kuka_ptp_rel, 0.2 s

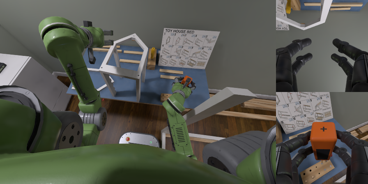R joints -22 -35 24 126 -22 -83 159, 464 -226 244, 79 -41 -45, -44 -90 3, 34, tips 19 -22 144, 18 28 147, -18 27 146, -18 -24 144. L joints 6 -23 77 108 56 -136 -41, 506 220 479, 82 0 -58, 0 100 0, 42, tips 19 29 147, 18 -30 146, -18 -29 146, -18 29 146. Torso joints 745. Base. Camera 93 8 810, 43 6 -90, 13 -99 0

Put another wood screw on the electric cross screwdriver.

R: PTP_REL {A1 0.20, A2 0.24, A3 -0.62, A4 -0.77, A5 -0.60, A6 1.17, A7 0.30}
R: GRIP(19.4)
L: GRIP(42.5)
